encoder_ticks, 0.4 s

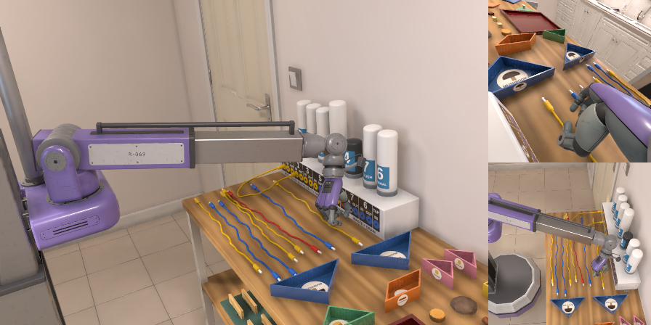R joints 19 82 290 -27 -93 146, 731 -344 45, 28 -18 -94, -91 -37 -20, 6, tips 17 29 104, 18 66 105, 6 36 87, -9 31 78, -18 32 70. Torso joints 707. Base. Camera -2 -1341 767, 37 85 -38, 89 -44 -11
2269,2984,290,1743,985,3713,6,17,29,104,18,66,105,6,36,87,-9,31,78,-18,32,70,707,0,0,2048

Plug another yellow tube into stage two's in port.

2288,2979,302,1748,984,3735,7,17,30,104,18,66,105,6,35,86,-9,31,78,-18,32,70,707,0,0,2048
